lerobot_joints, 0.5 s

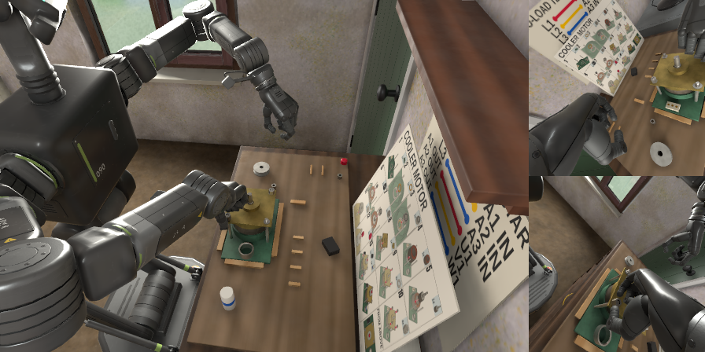R joints 119 37 -123 120 113 -30 -31, 364 -42 102, 12 0 -99, -7 100 -1, 10, tips 18 29 106, 18 64 108, 6 44 74, -10 40 66, -22 39 59. L joints 111 63 -102 117 86 -55 22, 455 207 164, 0 0 -100, -82 57 0, 9, tips 17 -30 106, 18 -64 108, 6 -43 74, -10 -40 66, -22 -39 60. Torso joints 290. Base. Camera 546 -530 744, -13 70 -70, 99 15 -3
{"right_j1.pos": 118.6, "right_j2.pos": 37.4, "right_j3.pos": -123.1, "right_j4.pos": 120.4, "right_j5.pos": 113.0, "right_j6.pos": -30.0, "right_j7.pos": -30.6, "right_grip.pos": 10, "right_thumb_x.pos": 18.0, "right_thumb_y.pos": 29.4, "right_thumb_z.pos": 106.4, "right_index_x.pos": 17.5, "right_index_y.pos": 64.4, "right_index_z.pos": 107.8, "right_middle_x.pos": 6.5, "right_middle_y.pos": 43.5, "right_middle_z.pos": 74.1, "right_ring_x.pos": -9.8, "right_ring_y.pos": 40.0, "right_ring_z.pos": 66.2, "right_little_x.pos": -21.7, "right_little_y.pos": 38.9, "right_little_z.pos": 59.3, "left_j1.pos": 110.8, "left_j2.pos": 63.5, "left_j3.pos": -102.3, "left_j4.pos": 117.4, "left_j5.pos": 85.9, "left_j6.pos": -55.2, "left_j7.pos": 22.4, "left_grip.pos": 9, "left_thumb_x.pos": 17.4, "left_thumb_y.pos": -29.8, "left_thumb_z.pos": 106.1, "left_index_x.pos": 18.0, "left_index_y.pos": -64.3, "left_index_z.pos": 107.8, "left_middle_x.pos": 6.4, "left_middle_y.pos": -43.2, "left_middle_z.pos": 74.4, "left_ring_x.pos": -9.8, "left_ring_y.pos": -40.2, "left_ring_z.pos": 66.0, "left_little_x.pos": -21.5, "left_little_y.pos": -38.9, "left_little_z.pos": 59.8, "t1.pos": 289.7, "forward.pos": 0.0, "left.pos": 0.0, "turn_left.pos": 0.0}

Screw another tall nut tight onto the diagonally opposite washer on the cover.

{"right_j1.pos": 98.0, "right_j2.pos": 32.3, "right_j3.pos": -99.2, "right_j4.pos": 100.5, "right_j5.pos": 130.3, "right_j6.pos": -71.5, "right_j7.pos": -88.1, "right_grip.pos": 10, "right_thumb_x.pos": 18.0, "right_thumb_y.pos": 29.5, "right_thumb_z.pos": 106.4, "right_index_x.pos": 18.1, "right_index_y.pos": 64.7, "right_index_z.pos": 107.4, "right_middle_x.pos": 6.4, "right_middle_y.pos": 43.9, "right_middle_z.pos": 73.7, "right_ring_x.pos": -9.8, "right_ring_y.pos": 40.8, "right_ring_z.pos": 65.9, "right_little_x.pos": -21.5, "right_little_y.pos": 38.9, "right_little_z.pos": 59.4, "left_j1.pos": 110.9, "left_j2.pos": 63.5, "left_j3.pos": -102.2, "left_j4.pos": 117.4, "left_j5.pos": 85.9, "left_j6.pos": -55.2, "left_j7.pos": 22.4, "left_grip.pos": 10, "left_thumb_x.pos": 17.3, "left_thumb_y.pos": -29.7, "left_thumb_z.pos": 106.2, "left_index_x.pos": 17.9, "left_index_y.pos": -64.8, "left_index_z.pos": 108.5, "left_middle_x.pos": 6.4, "left_middle_y.pos": -43.3, "left_middle_z.pos": 73.8, "left_ring_x.pos": -9.9, "left_ring_y.pos": -40.1, "left_ring_z.pos": 66.0, "left_little_x.pos": -20.7, "left_little_y.pos": -38.7, "left_little_z.pos": 59.4, "t1.pos": 289.6, "forward.pos": -0.1, "left.pos": 0.0, "turn_left.pos": 0.0}
